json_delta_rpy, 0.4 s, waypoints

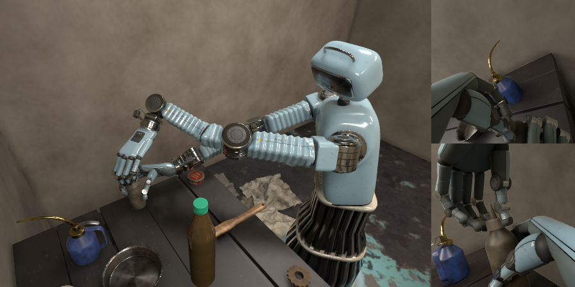R 742 320 63, -3 87 -49, 95 17 25, 48, tips 16 59 128, 24 123 127, 7 124 127, -11 121 122, -27 121 106. L 756 311 140, 0 0 -100, -23 -97 0, 23, tips 16 -71 127, 25 -109 127, 6 -112 128, -11 -106 123, -27 -109 106. Camera 322 907 730, 20 -80 -56, -97 -24 1

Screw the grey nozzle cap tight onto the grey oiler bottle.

{"right": {"position": {"x": 0.4, "y": -0.8, "z": -0.1}, "grip": 0.31, "thumb": {"thumb_x": 0.0, "thumb_y": 9.8, "thumb_z": -1.0}, "index": {"index_x": -0.8, "index_y": -10.1, "index_z": -1.0}, "middle": {"middle_x": 0.0, "middle_y": -6.7, "middle_z": -1.1}, "ring": {"ring_x": 0.2, "ring_y": -2.8, "ring_z": -0.1}, "little": {"little_x": 0.0, "little_y": -0.2, "little_z": 0.0}}, "left": {"position": {"x": 0.4, "y": -0.4, "z": -0.7}, "rotation": {"roll": 0.1, "pitch": 0.2, "yaw": -18.7}, "grip": 0.07, "thumb": {"thumb_x": 0.9, "thumb_y": -8.4, "thumb_z": -0.7}, "index": {"index_x": 0.0, "index_y": 5.2, "index_z": -0.3}, "middle": {"middle_x": 0.0, "middle_y": 4.0, "middle_z": -1.0}, "ring": {"ring_x": 0.0, "ring_y": 0.3, "ring_z": -0.1}, "little": {"little_x": -0.1, "little_y": 0.3, "little_z": 0.0}}}
